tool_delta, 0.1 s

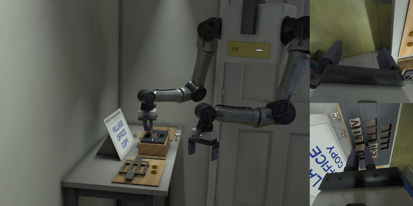R -18 493 1802, 9 99 11, 99 -7 -14, 19. L 212 474 1352, 0 100 0, -79 0 62, 94. Base. Camera 612, 1 19 98, 100 -3 0

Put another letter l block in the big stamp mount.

R499499508500500500481 L500500500 B500500500
